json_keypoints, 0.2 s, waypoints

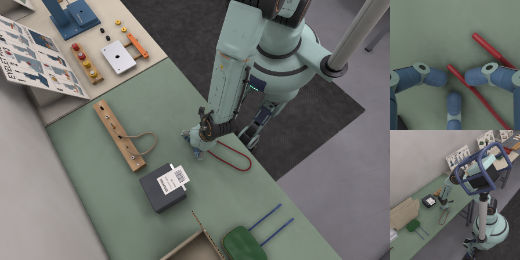R 416 64 6, 14 -28 -95, -41 86 -32, 25, tips 0 -19 133, 17 11 134, -20 10 135. Base. Camera 602 326 856, -24 -33 -91, -76 65 -4
{"arm": {"points": [398.6, 97.8, 119.6, 424.8, 44.6, 12.9, 406.6, 83.0, -1.3], "thumb": [0.0, -18.6, 132.6], "index": [17.1, 11.2, 134.5], "middle": [-19.7, 10.0, 135.1]}, "base": [0.0, 0.0, 0.000]}

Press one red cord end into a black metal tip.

{"arm": {"points": [396.6, 98.0, 114.3, 423.6, 41.4, 8.9, 402.9, 84.5, -7.4], "thumb": [0.0, -19.2, 132.3], "index": [22.1, 15.3, 137.5], "middle": [-18.8, 14.1, 136.1]}, "base": [0.0, -0.1, 0.000]}
